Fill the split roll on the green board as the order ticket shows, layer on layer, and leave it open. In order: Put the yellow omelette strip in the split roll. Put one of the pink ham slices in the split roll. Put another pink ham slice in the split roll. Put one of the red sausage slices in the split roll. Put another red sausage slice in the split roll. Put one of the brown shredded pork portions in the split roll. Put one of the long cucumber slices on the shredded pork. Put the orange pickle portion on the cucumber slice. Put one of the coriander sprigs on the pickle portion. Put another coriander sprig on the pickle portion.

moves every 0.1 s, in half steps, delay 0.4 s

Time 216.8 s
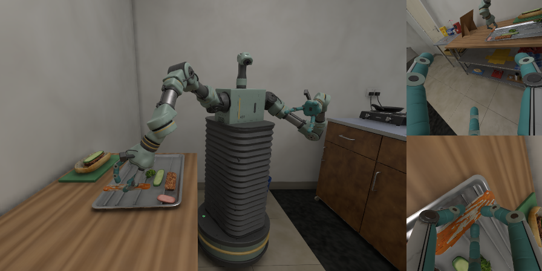C514 R433578399444583494451472583034t500474647i518511645m477515647e475489459 L620533486429527435430488571142t500582647i571459647m429459647e681572565

R492480519500494502500
R480462538500486502500
R461454564500474502500
R447458585500466500500
R437468600500460500500
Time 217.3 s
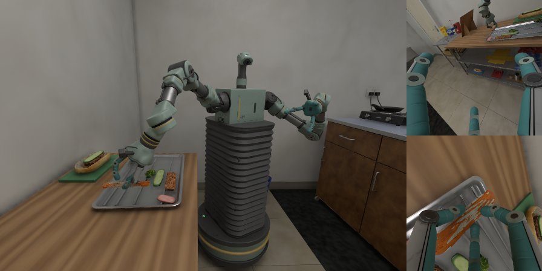C514 R433576399444583495451472582034t500474647i518511645m477515647e475488460 L620533486429527435430488571142t500582647i571459647m429459647e681572565

R434476605500456500500
R434482607500456500500
R434484605502456500500
R435486602502456500500m504494497
R433488597502456500500
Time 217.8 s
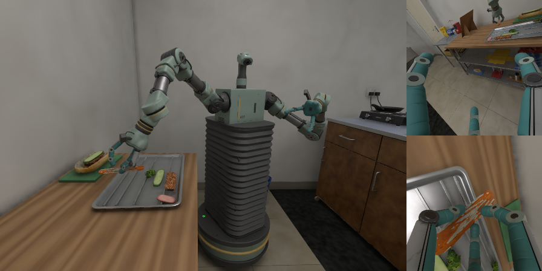C514 R423569414446582482434472570034t500474647i518511645m477515647e466474473 L620533487429527435431488571142t500582647i571459647m429459647e681572565

R432488591500456500500e456484588
R432488587500456500500e465488577
R433488581500456502500e480490556
R432488573500456502500e488496533
R433488565502456500500e490502515
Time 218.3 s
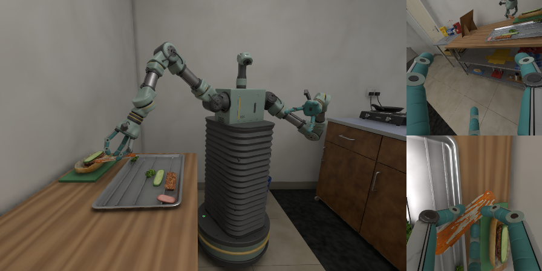C514 R409566435455583465414472543033t500474647i518511645m477514646e454464496 L620533486429527435431488571142t500582647i571459647m429459647e681572565

R431486559500456500500e485512508
R432488553500456500500
R430490549500456500500
R431492543500456500500
R431494541500456502500
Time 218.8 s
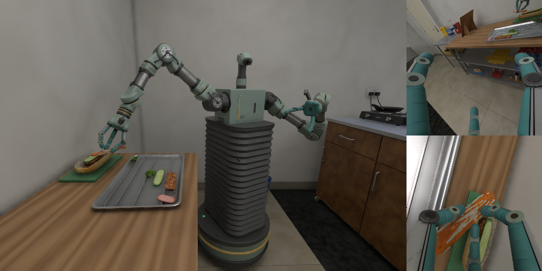C514 R394564450469582453405471513033t500474647i518511645m477514646e449463509 L620533486429527435430488571142t500582647i571459647m429459647e681572564

R434504537500456500500
R434514537500456500500
R440532534500460500500
R449548529500466502500
R466554518500476502500
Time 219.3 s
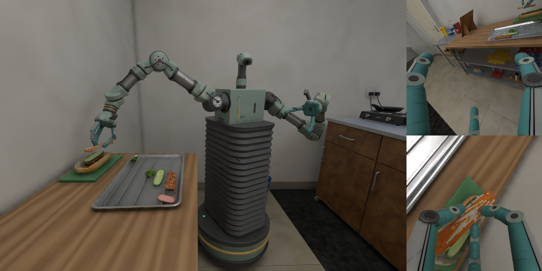C514 R380563460486582445406471481033t500474647i518511645m477514646e441470512 L620533486429527435431488571142t500582647i571459647m429459647e681572564

R481548510
R493530505
R500512504500498500500
hold
hold
